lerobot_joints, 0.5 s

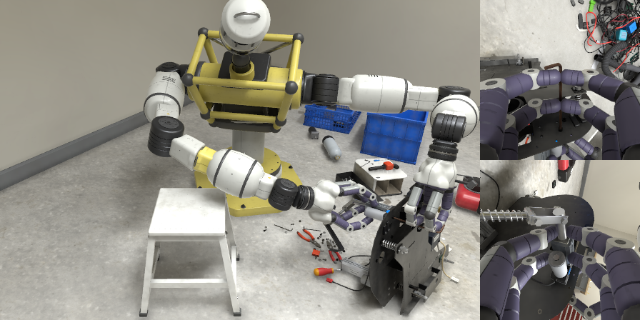R joints 112 -13 -106 68 -7 30 75, 600 532 347, -37 88 -29, -33 17 93, 12, tips 29 -15 234, 29 23 235, -29 28 234, -29 -31 234. L joints 140 89 -104 111 -90 77 -13, 740 702 384, 35 -7 -93, 76 -56 33, 0, tips 30 11 210, 29 -11 210, -29 -9 210, -29 12 211. Torso joints 13. Camera 1892 290 1221, -86 -15 -49, -18 98 2
{"right_j1.pos": 112.2, "right_j2.pos": -12.7, "right_j3.pos": -105.5, "right_j4.pos": 68.4, "right_j5.pos": -7.0, "right_j6.pos": 29.7, "right_j7.pos": 74.7, "right_grip.pos": 6, "right_thumb_x.pos": 29.3, "right_thumb_y.pos": -14.8, "right_thumb_z.pos": 233.6, "right_index_x.pos": 29.5, "right_index_y.pos": 22.8, "right_index_z.pos": 234.6, "right_middle_x.pos": -29.5, "right_middle_y.pos": 27.9, "right_middle_z.pos": 233.9, "right_ring_x.pos": -29.5, "right_ring_y.pos": -31.3, "right_ring_z.pos": 233.9, "left_j1.pos": 139.8, "left_j2.pos": 89.3, "left_j3.pos": -103.8, "left_j4.pos": 110.7, "left_j5.pos": -90.1, "left_j6.pos": 77.5, "left_j7.pos": -13.4, "left_grip.pos": 0, "left_thumb_x.pos": 29.9, "left_thumb_y.pos": 11.3, "left_thumb_z.pos": 210.1, "left_index_x.pos": 29.5, "left_index_y.pos": -10.5, "left_index_z.pos": 210.4, "left_middle_x.pos": -29.5, "left_middle_y.pos": -9.4, "left_middle_z.pos": 210.5, "left_ring_x.pos": -29.5, "left_ring_y.pos": 12.2, "left_ring_z.pos": 210.5, "t1.pos": 13.1}

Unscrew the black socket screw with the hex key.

{"right_j1.pos": 113.5, "right_j2.pos": -13.0, "right_j3.pos": -106.2, "right_j4.pos": 68.2, "right_j5.pos": -6.9, "right_j6.pos": 30.1, "right_j7.pos": 75.8, "right_grip.pos": 0, "right_thumb_x.pos": 29.4, "right_thumb_y.pos": 6.4, "right_thumb_z.pos": 223.6, "right_index_x.pos": 29.5, "right_index_y.pos": -23.2, "right_index_z.pos": 207.6, "right_middle_x.pos": -29.5, "right_middle_y.pos": -5.1, "right_middle_z.pos": 220.9, "right_ring_x.pos": -30.5, "right_ring_y.pos": 6.7, "right_ring_z.pos": 217.9, "left_j1.pos": 141.6, "left_j2.pos": 67.3, "left_j3.pos": -111.6, "left_j4.pos": 98.5, "left_j5.pos": -91.0, "left_j6.pos": 103.2, "left_j7.pos": -4.4, "left_grip.pos": 0, "left_thumb_x.pos": 29.9, "left_thumb_y.pos": -0.2, "left_thumb_z.pos": 202.8, "left_index_x.pos": 29.5, "left_index_y.pos": 8.5, "left_index_z.pos": 198.5, "left_middle_x.pos": -29.5, "left_middle_y.pos": 8.5, "left_middle_z.pos": 198.9, "left_ring_x.pos": -29.5, "left_ring_y.pos": -7.4, "left_ring_z.pos": 198.3, "t1.pos": 11.8}
